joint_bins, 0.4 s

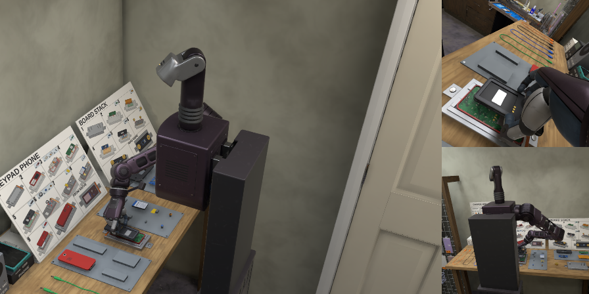R joints 30 44 -69 105 80 -57 -42, 297 -61 896, -24 0 -97, -1 100 0, 27, tips 13 12 91, 13 66 92, 5 38 54, -8 35 48, -18 35 44. Torso joints 829. Base. Camera -373 1086 2077, 25 -81 -53, -93 -34 9

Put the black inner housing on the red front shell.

122 137 128 133 129 133 123 37 128 128 128 128 128 128 128 128 128 128 128 128 128 128 128 128 128 128 128
